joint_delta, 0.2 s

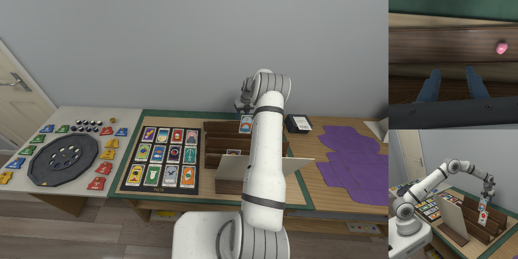R joints 12 58 67 0 55 162, 725 -144 118, -1 0 -100, 10 -100 0, 40. Torso joints 594. Base. Head 0 48. Camera 3 150 804, 67 0 -74, 0 -100 0

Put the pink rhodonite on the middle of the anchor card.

R545558411500531505500 B500500500 E501500
